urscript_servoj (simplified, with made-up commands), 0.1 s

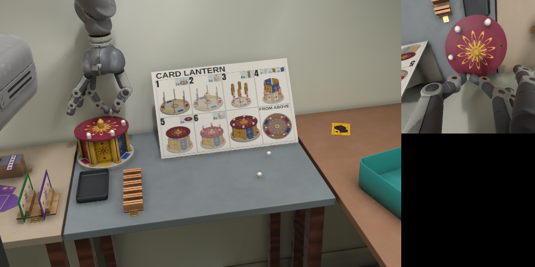R joints -2 74 -6 66 -3 48 -109, 726 -12 133, 0 1 -100, 0 100 1, 5, tips 0 -15 176, 30 104 171, 0 13 178, -30 101 173. Torso joints 903. Camera -506 -407 688, 88 11 -46, 9 -99 -6
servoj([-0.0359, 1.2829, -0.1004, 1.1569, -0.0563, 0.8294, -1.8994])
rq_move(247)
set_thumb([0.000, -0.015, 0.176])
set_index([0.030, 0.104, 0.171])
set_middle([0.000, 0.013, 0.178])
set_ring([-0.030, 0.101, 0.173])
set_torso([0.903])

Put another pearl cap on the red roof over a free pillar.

servoj([-0.0361, 1.2937, -0.0988, 1.1522, -0.0546, 0.8214, -1.8954])
rq_move(255)
set_thumb([0.000, -0.012, 0.175])
set_index([0.030, 0.102, 0.173])
set_middle([0.000, 0.006, 0.175])
set_ring([-0.030, 0.102, 0.173])
